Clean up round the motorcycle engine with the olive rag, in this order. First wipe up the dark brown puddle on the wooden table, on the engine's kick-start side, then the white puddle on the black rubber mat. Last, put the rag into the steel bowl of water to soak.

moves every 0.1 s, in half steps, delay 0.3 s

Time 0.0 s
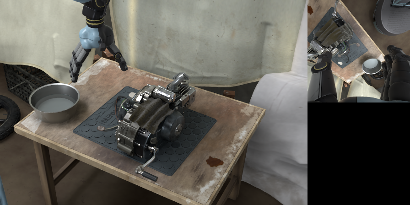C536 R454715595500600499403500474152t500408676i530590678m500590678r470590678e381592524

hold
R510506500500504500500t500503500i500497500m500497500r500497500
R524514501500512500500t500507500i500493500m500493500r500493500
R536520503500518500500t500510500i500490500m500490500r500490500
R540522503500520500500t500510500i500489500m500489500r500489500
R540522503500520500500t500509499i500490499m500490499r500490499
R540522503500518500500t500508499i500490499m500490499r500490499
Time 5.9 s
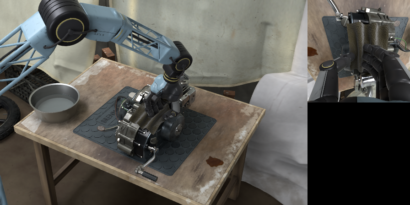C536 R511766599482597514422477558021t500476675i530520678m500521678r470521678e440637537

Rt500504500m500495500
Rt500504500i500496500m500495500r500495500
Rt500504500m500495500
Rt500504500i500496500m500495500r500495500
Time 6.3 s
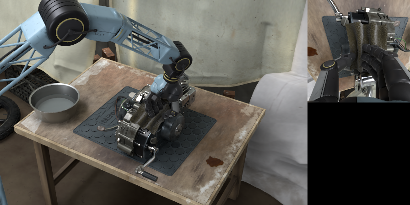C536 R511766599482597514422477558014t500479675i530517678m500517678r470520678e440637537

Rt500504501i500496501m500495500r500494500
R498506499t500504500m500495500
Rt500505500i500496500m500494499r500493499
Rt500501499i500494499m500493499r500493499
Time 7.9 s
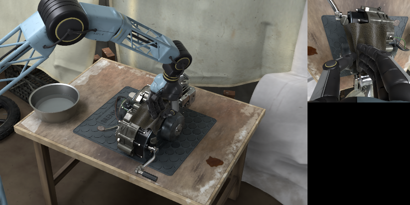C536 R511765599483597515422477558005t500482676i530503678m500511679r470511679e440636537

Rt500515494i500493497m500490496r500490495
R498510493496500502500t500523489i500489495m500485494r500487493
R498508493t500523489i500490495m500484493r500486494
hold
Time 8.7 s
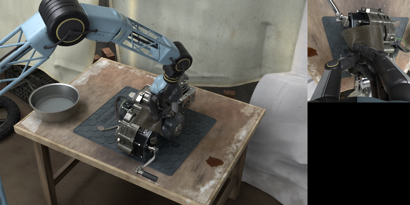C536 R510766598482597514422477559000t500490674i530492673m500513680r470495673e440637537

R500502500t500507497m500487496
Rt500510495i500499499m500485494r500501500
Rt500512494i500498499m500484494r500499500
Rt500515493i500496498m500483493r500498499
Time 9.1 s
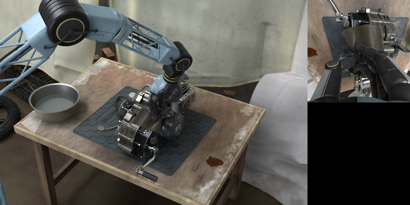C536 R511766599482597513422478559000t500490674i530496675m500513680r470498675e440637537

Rt500517492i500496498m500481493r500497499
R500496500t500519490i500496498m500480492r500496498
R500474500
R500448500t500516492i500499500m500481493r500499500
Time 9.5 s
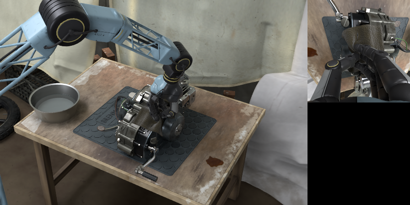C536 R511766599482597513422478559000t500490674i530494674m500513680r470497674e440637538

R500420500t500510495i500503502m500483494r500503502
R503408500t500506497i500506503m500486495r500505503
R519408495500500497500t500507497i500505502m500485495r500504502
R538422487498500493500t500510495i500501500m500484494r500501500
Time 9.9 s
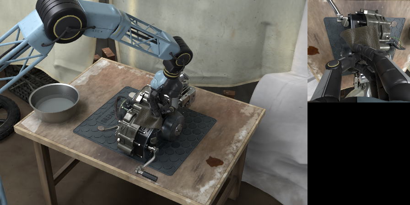C536 R511759599482597513422478559000t500491674i530492673m500514681r470494673e438635537

R560456478493500482500t500512494i500498499m500483493r500498499
R575486475490502474500t500514492i500497498m500481492r500497498
R585510472489502471500t500517491i500496498m500480492r500496498
R589522470490502470500t500519490i500496498m500479491r500496498
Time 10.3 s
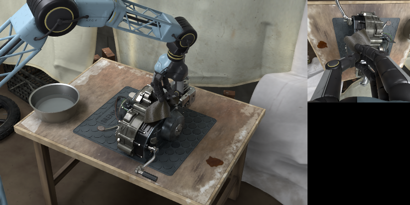C536 R516742596486598512421482559000t500491674i530496675m500514681r470498675e434629535

R585524472492502471500t500518490
R574520476492502474500
R558516481493500479500
R538512487495500486500
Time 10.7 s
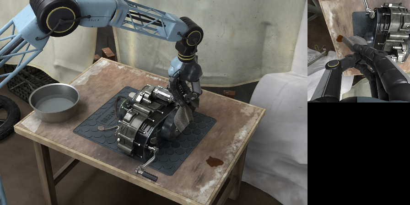C536 R537744590508600505421504561000t500491674i530491673m500514681r470493673e435632539

R518506493
Rt500515492i500501501m500480492r500501501
R500500500500500497500t500510495i500504502m500483494r500504502
Rt500506497i500506503m500486495r500506503
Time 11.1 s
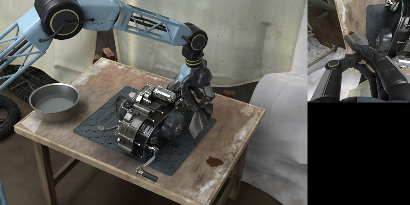C536 R546747587517598502421513561000t500491674i530491673m500514681r470493673e437634540

hold
hold
Rm500486495
hold
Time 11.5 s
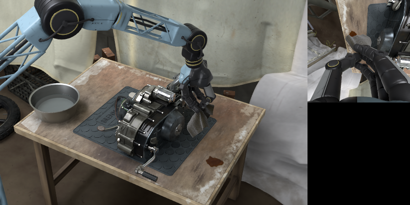C536 R546747587518598501422514560000t500491674i530496675m500514681r470498675e436634541

hold
hold
hold
hold
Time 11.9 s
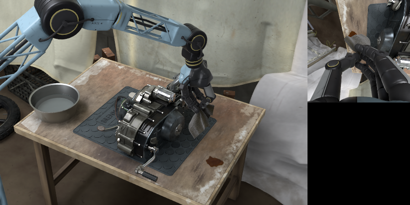C536 R546747587518598501422514561000t500490674i530497676m500513681r470498676e436634541

hold
hold
hold
hold
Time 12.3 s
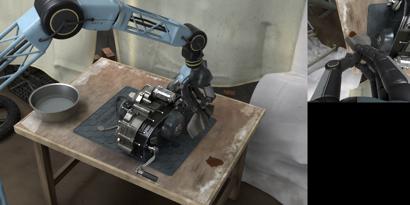C536 R546747587518598501422514561000t500490674i530497676m500513681r470499676e436634541

hold
hold
hold
hold
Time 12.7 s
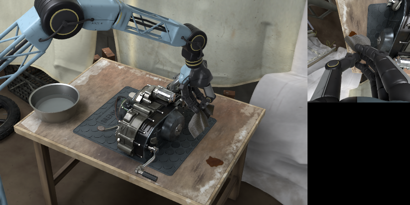C536 R546747587518598501422514561000t500490674i530497676m500513681r470499676e436634541

hold
hold
hold
hold
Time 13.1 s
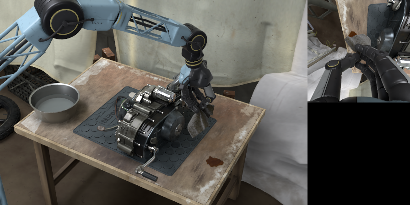C536 R546747587518598501422514561000t500490674i530497676m500513681r470499676e436634541

hold
hold
hold
R505526496
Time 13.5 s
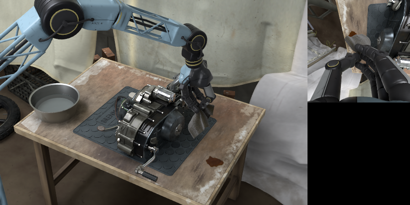C536 R546747587518598501422514561000t500490674i530497676m500513681r470499676e436634541

R509554495
R516582492t500508497m500485495
R519592492t500507497m500486495
R521600489t500509496i500499500m500485494r500499500
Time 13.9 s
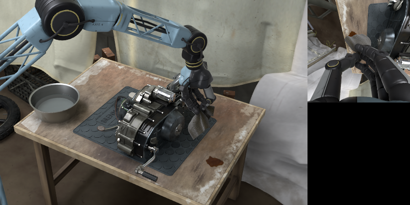C536 R547752586518598501422514561000t500490674i530497676m500513681r470499676e438637541

R524602488t500508496
R525594487t500511495i500499499m500484493r500498499
R525586484t500513494i500498499m500483493r500498499
R528580481t500515492i500497498m500482492r500497498
